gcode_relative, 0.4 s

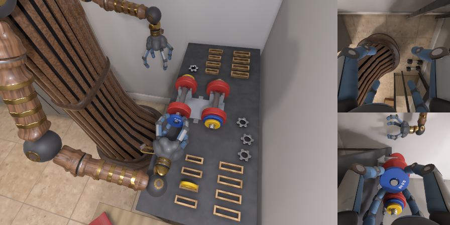R 438 -150 877, 0 100 -7, 70 5 71, 81, tips 0 -49 179, 52 1 179, -1 52 179, -50 1 179. L 212 307 800, 0 -14 -99, 71 70 -10, 136, tips 0 78 179, 77 0 179, 0 -78 179, -77 0 179. Base. Camera 583 -547 1621, -21 50 -84, 96 26 -9

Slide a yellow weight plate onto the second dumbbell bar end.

T1 G91 G1 X0.2 Y16.4 Z0.0 A0.0 B0.0 C0.0 S66.2
T2 G91 G1 X0.0 Y0.0 Z0.0 A0.0 B0.0 C0.0 S135.3
